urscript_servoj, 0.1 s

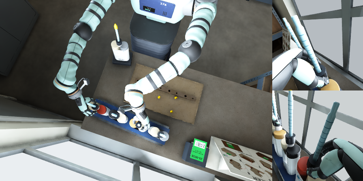R joints 80 34 -27 45 100 -83 31, 706 -141 250, -15 46 -88, 95 30 0, 36, tips 12 15 104, 18 63 105, 3 64 105. L joints 113 24 -107 49 103 -88 160, 725 101 253, 45 -15 -88, -32 -95 0, 36, tips 13 -15 105, 17 -63 105, 4 -64 106. Torso joints 229. Base. Camera 721 90 1061, -20 -7 -98, -31 95 0
servoj([1.3973, 0.5871, -0.4773, 0.7918, 1.7538, -1.4424, 0.5414]) # right
rq_move(141) # right
set_thumb([0.012, 0.015, 0.104]) # right
set_index([0.018, 0.063, 0.105]) # right
set_middle([0.003, 0.064, 0.105]) # right
servoj([1.9698, 0.4131, -1.8716, 0.8504, 1.7991, -1.5308, 2.7841]) # left
rq_move(140) # left
set_thumb([0.013, -0.015, 0.105]) # left
set_index([0.017, -0.063, 0.105]) # left
set_middle([0.004, -0.064, 0.106]) # left
set_torso([0.229])
set_base([0.000, 0.000, 0.0000])

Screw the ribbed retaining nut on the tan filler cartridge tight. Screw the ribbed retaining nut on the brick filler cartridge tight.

servoj([1.4113, 0.5760, -0.4665, 0.7525, 1.7798, -1.4671, 0.4724]) # right
set_middle([0.004, 0.064, 0.105]) # right
servoj([1.9675, 0.3813, -1.8730, 0.8072, 1.8300, -1.5813, 2.8280]) # left
set_thumb([0.013, -0.014, 0.105]) # left
set_base([0.000, 0.000, -0.0001])
